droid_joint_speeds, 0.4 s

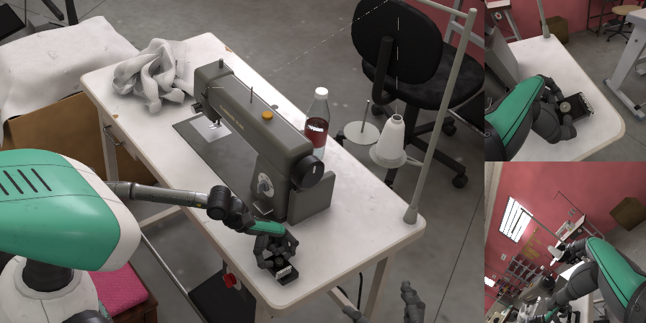R joints 17 32 19 108 -80 54 -144, 543 -265 312, 20 98 1, 98 -20 8, 96, tips 15 -12 123, 21 106 124, 4 106 125, -13 107 122, -28 104 102. L joints 55 39 -60 88 -125 41 -133, 600 67 17, -5 -51 -86, -100 9 0, 17, tips 17 -24 106, 17 -70 108, 6 -43 74, -10 -40 66, -21 -39 59. Torso joints 211. Camera -93 -698 1315, 43 58 -69, 82 -57 4

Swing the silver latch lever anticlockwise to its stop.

[0.00, 0.00, 0.00, 0.00, 0.00, 0.00, 0.00, 0.00, 0.000, 0.000, 0.000, 0.000, 0.000, 0.000, 0.000, 0.000, 0.000, 0.000, 0.000, 0.000, 0.000, 0.000, 0.000, -0.10, 0.05, 0.05, 0.20, -0.38, -0.16, 0.20, 0.79, 0.000, 0.004, 0.000, 0.000, -0.002, 0.000, 0.000, 0.000, 0.000, 0.000, 0.000, 0.000, 0.000, 0.000, 0.000, 0.000]
